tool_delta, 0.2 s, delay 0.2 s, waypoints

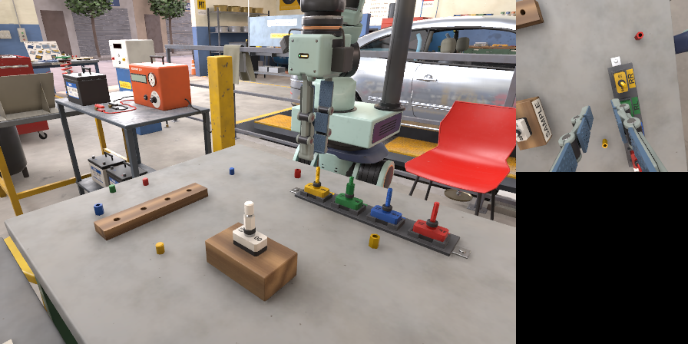R 99 183 552, 0 100 1, 65 0 76, 34. Base. Camera 1201, 0 39 92, 100 1 0

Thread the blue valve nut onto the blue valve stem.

R614402510501501444500 B500500500
